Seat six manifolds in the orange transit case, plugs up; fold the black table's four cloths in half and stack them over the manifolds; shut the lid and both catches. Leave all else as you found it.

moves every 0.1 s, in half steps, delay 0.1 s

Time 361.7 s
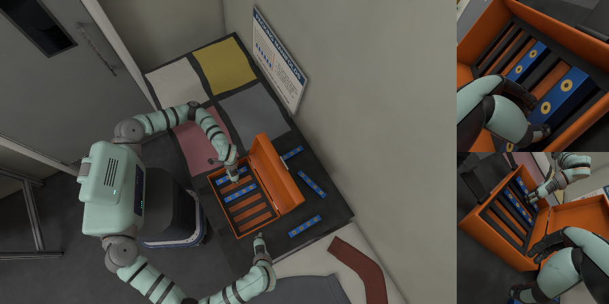C570 R515786258525597505480500598043t513511605i518568605m503568606e449763203 L483817336486596524457473586019t513477604i519445605m503445604e439783405

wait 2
L498498501
L500498500t502473489i498515494m502510495
hold
L501498502501500497500
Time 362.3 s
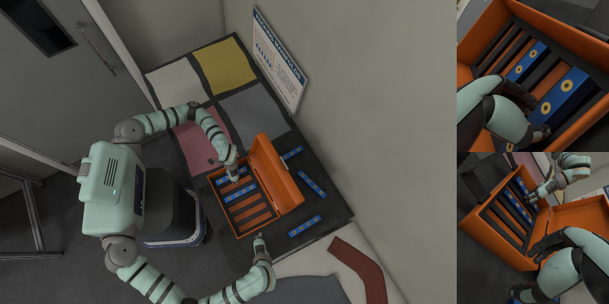C570 R515786258525597505480500598043t513511605i518568605m503568606e449763203 L483817336486596524457473586019t513477604i517446604m504445604e440783405

hold
L500498500503500497500i500514495m499509496
L497496499503500495500
L497494499501500496500
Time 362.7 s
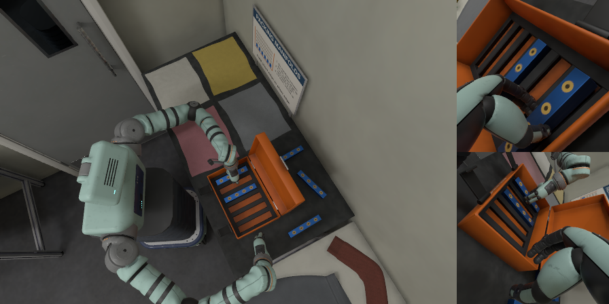C570 R515786258525597505480500598043t513511605i518568605m503568606e449763203 L483817336488596525457472586019t513477604i517446604m504445604e440783405

L497496499501500496500
hold
hold
L499496498
